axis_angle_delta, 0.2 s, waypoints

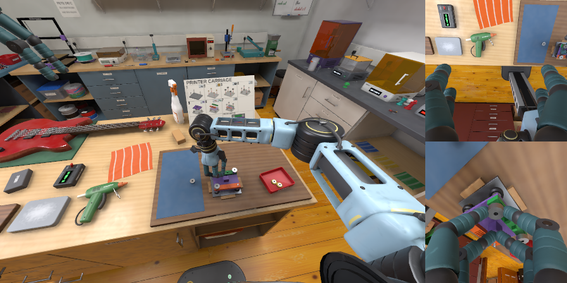R 441 -91 952, -17 -23 -96, 80 -59 0, 15, tips 18 -16 131, 19 15 131, -19 6 127, -19 -6 127. L 476 304 1351, 0 0 -100, 0 -100 0, 112, tips 19 66 131, 19 -66 131, -19 -66 131, -19 66 131. Base. Head -10 45. Camera 134 -14 1448, 69 -12 -71, -17 -98 0

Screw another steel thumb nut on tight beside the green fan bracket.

right position: -0.6 0.8 -0.1; rotation: 0.00 0.00 -1.00 37.2; gripper: 0.0; thumb: 0.0 1.4 -0.5; index: 0.0 -1.9 -0.8; middle: 0.0 -1.1 -0.5; ring: 0.0 1.1 -0.5
left position: 0.0 0.0 0.0
